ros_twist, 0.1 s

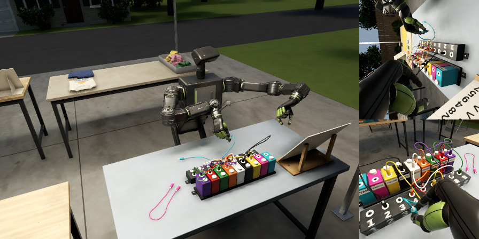R 482 -18 129, 40 44 -80, 74 -68 -1, 1, tips 15 35 124, 16 56 126, 6 45 63, -10 42 56, -22 42 52. L 609 260 240, 65 -29 -70, 40 91 0, 13, tips 15 -27 124, 16 -66 126, 7 -44 74, -10 -40 66, -21 -39 59. Base. Camera 1524 -659 935, -83 27 -49, 33 94 -4

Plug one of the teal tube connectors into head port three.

right_twist: {linear: {x: 0.033, y: 0.062, z: -0.022}, angular: {x: 0.02, y: -0.06, z: -0.16}}
right_gripper: {position: 0.000}
right_thumb: {thumb_x: 0.000, thumb_y: 0.000, thumb_z: 0.000}
right_index: {index_x: 0.000, index_y: 0.000, index_z: 0.000}
right_middle: {middle_x: 0.000, middle_y: 0.000, middle_z: 0.000}
right_ring: {ring_x: 0.001, ring_y: 0.009, ring_z: -0.005}
right_little: {little_x: 0.000, little_y: 0.000, little_z: 0.000}
left_twist: {linear: {x: 0.000, y: 0.000, z: 0.000}, angular: {x: 0.00, y: 0.00, z: 0.00}}
left_gripper: {position: 0.013}
left_thumb: {thumb_x: 0.000, thumb_y: 0.000, thumb_z: 0.000}
left_index: {index_x: 0.000, index_y: 0.000, index_z: 0.000}
left_middle: {middle_x: 0.000, middle_y: 0.000, middle_z: 0.000}
left_ring: {ring_x: 0.000, ring_y: 0.000, ring_z: 0.000}
left_little: {little_x: 0.000, little_y: 0.000, little_z: 0.000}
cmd_vel: {linear: {x: 0.000, y: 0.000}, angular: {z: 0.00}}
